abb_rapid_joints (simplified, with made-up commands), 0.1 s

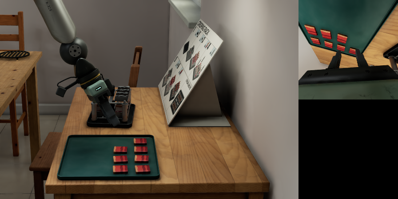R joints 2 32 -6 121 -21 -3 -3, 574 -83 84, 48 -10 -87, -24 94 -24, 41. Torso joints 581. Base. Camera 600 -1338 564, 6 95 -31, 100 -5 2
MoveAbsJ [2.4,32.4,-6.5,120.9,-21.1,-2.5,-3.3], v10, fine, tool0;
g_MoveTo 40.6;
Set_torso [581.1];
Set_base [0.0,0.0,0.0];

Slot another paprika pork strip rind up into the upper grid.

MoveAbsJ [9.1,34.8,-3.2,122.6,-20.2,-12.4,-0.9], v300, fine, tool0;
Set_base [0.2,0.0,0.0];
